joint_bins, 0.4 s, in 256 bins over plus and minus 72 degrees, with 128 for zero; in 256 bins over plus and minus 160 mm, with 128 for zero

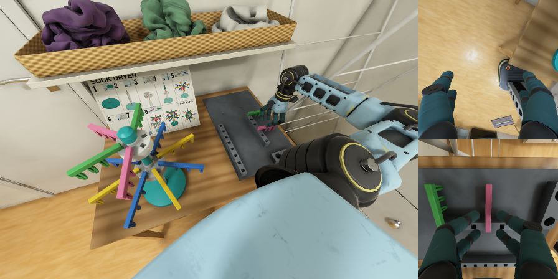R joints 111 113 -115 103 -95 86 11, 297 -550 85, 1 7 -100, -94 33 1, 28, tips 18 -22 131, 19 22 131, -19 21 130, -19 -22 131. L joints 23 102 -11 123 -74 94 -60, 353 377 237, 0 0 -100, 0 -100 0, 112, tips 19 66 131, 19 -66 131, -19 -66 131, -19 66 131. Torso joints 632. Base. Head -38 54. Camera 109 -46 572, 46 -36 -81, -62 -79 0

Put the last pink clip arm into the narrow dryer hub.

126 127 124 126 128 122 127 64 128 128 128 128 128 128 128 128 128 128 128 128 128 128 128 128 128 128 128 255 128 128 128 128 128 128 128 128 128 128 128 128 128 128 128 128 128 128
